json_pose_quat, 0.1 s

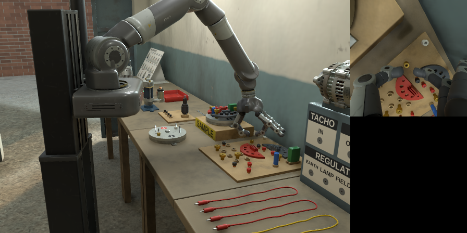R 628 261 845, 14 -6 -99, 90 -40 15, 21, tips 0 -24 158, 30 123 159, 0 21 160, -30 125 157. Base. Camera 256 -1108 1353, 2 96 -29, 100 -3 -1
{"arm": {"position": [0.628, 0.261, 0.845], "rotation": [0.065, 0.836, 0.544, 0.041], "gripper": 0.021, "thumb": [0.000, -0.024, 0.158], "index": [0.030, 0.123, 0.159], "middle": [0.000, 0.021, 0.160], "ring": [-0.030, 0.125, 0.157]}, "base": [0.000, 0.000, 0.000]}

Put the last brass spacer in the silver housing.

{"arm": {"position": [0.628, 0.261, 0.841], "rotation": [0.064, 0.836, 0.543, 0.042], "index": [0.030, 0.124, 0.157]}}
